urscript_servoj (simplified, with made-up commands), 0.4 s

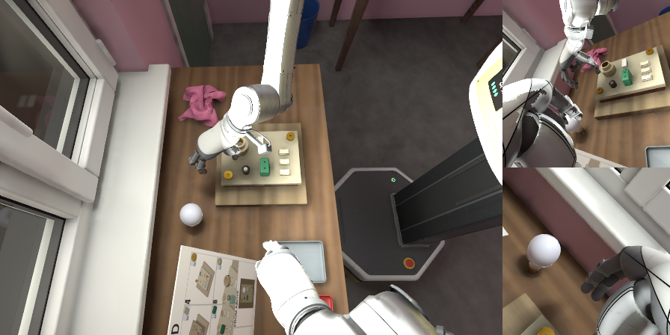R joints 93 34 -121 99 35 -40 106, 682 -16 144, 0 -2 -100, 96 29 -1, 73, tips 11 7 134, 26 96 135, 7 95 135, -11 43 71. L joints 117 82 -136 130 104 -15 -10, 532 269 288, 0 0 -100, -50 86 0, 74, tips 9 10 133, 16 -112 134, 6 -47 80, -11 -43 71. Torso joints 800. Base. Camera 578 290 871, 2 -37 -93, -100 0 -3
right: servoj([1.6151, 0.5866, -2.1046, 1.7230, 0.6056, -0.7039, 1.8585])
right: rq_move(76)
right: set_thumb([0.011, 0.007, 0.134])
right: set_index([0.026, 0.096, 0.135])
right: set_middle([0.007, 0.095, 0.135])
right: set_ring([-0.011, 0.043, 0.071])
left: servoj([2.0502, 1.4241, -2.3656, 2.2651, 1.8066, -0.2685, -0.1728])
left: rq_move(73)
left: set_thumb([0.009, 0.010, 0.133])
left: set_index([0.016, -0.112, 0.134])
left: set_middle([0.006, -0.047, 0.080])
left: set_ring([-0.011, -0.043, 0.071])
set_torso([0.800])
set_base([0.000, 0.000, 0.0000])

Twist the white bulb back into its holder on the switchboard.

right: servoj([1.7158, 0.3761, -2.2895, 1.3701, 0.8116, -0.1194, 1.4612])
right: set_thumb([0.011, 0.006, 0.134])
left: servoj([2.0489, 1.4263, -2.3640, 2.2654, 1.8082, -0.2700, -0.1753])
left: set_ring([-0.011, -0.044, 0.071])
set_base([0.000, 0.000, -0.0004])
